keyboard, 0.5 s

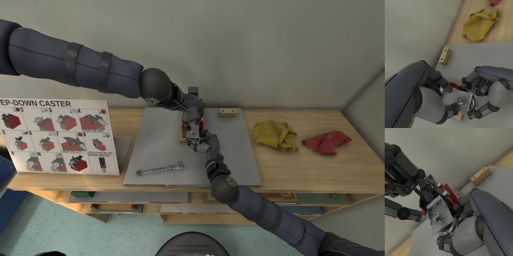R 3 463 347, -75 25 61, 63 1 77, 24, tips 14 19 124, 14 71 125, 6 45 63, -10 43 56, -22 42 51. L 2 396 348, -1 100 0, -72 -1 -70, 11, tips 15 -29 125, 15 -65 125, 6 -44 74, -10 -40 66, -22 -39 59. Base. Head 0 50. Camera 607, 0 77 64, 100 0 0

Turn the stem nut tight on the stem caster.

R> x15 L> f11 q52 x1
